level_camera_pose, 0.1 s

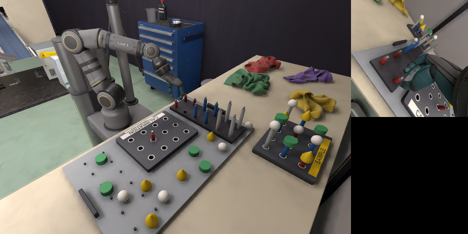R -3 428 707, -1 100 0, 86 0 -51, 27, tips 12 20 104, 20 59 106, 5 59 105. Base. Camera 514, -1 61 79, 100 1 0
R499607427499600500586500449027t500500500i500500500m500500500 B500500500

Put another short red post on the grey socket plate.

R499607427500600500586500449027
